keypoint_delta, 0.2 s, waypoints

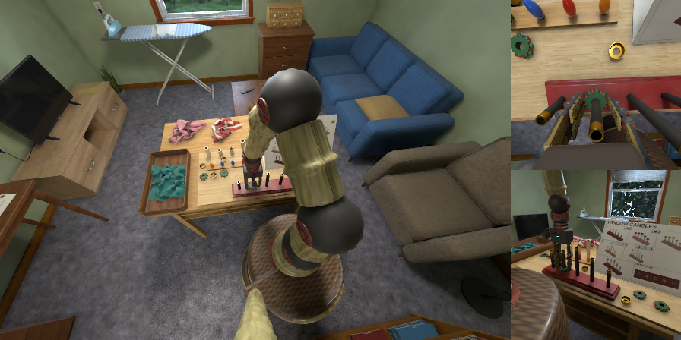R -11 850 420, 0 100 0, 99 0 12, 51. Camera 925, 0 85 52, 100 0 0

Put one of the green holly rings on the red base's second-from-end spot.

R500510499489500500511500504
